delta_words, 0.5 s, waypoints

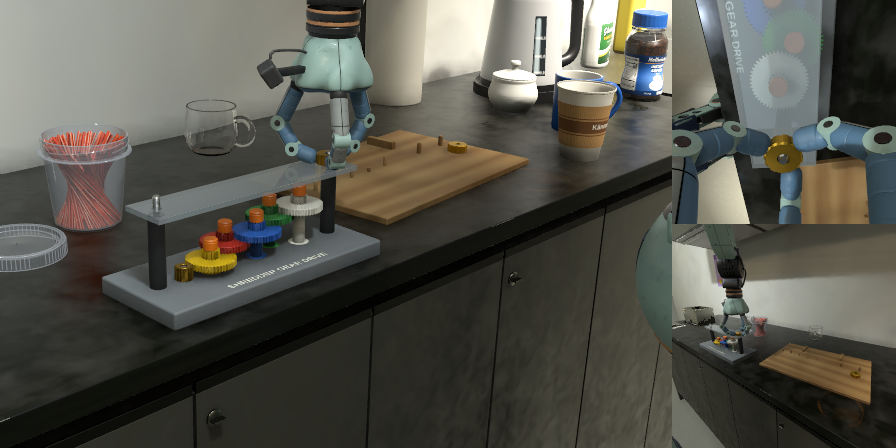R 1 344 1148, 0 100 0, -22 0 98, 25, tips 0 -21 132, 19 5 132, -14 15 132. Base. Camera 447, 1 34 94, 100 -3 0

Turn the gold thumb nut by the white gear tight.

R near 1 tipaway 0 open 9t500495500i504501500m496502500 B500500500
